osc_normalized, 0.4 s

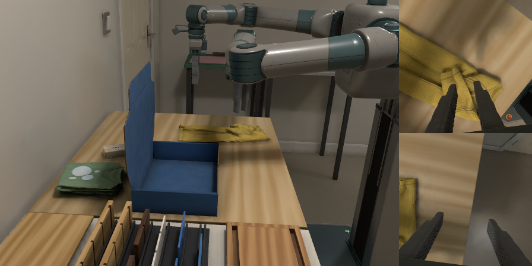R 668 -196 165, 0 0 -100, 0 -100 0, 79. L 484 -25 98, 0 1 -100, -75 -66 0, 30. Base. Camera 581 1382 557, 4 -93 -37, -100 -5 3

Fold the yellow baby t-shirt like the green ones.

[0.000, 0.000, 0.000, 0.000, 0.000, 0.000, -0.23, 0.131, 0.000, -0.133, 0.002, -0.013, 0.187, 0.53, 0.000, 0.000, 0.000]
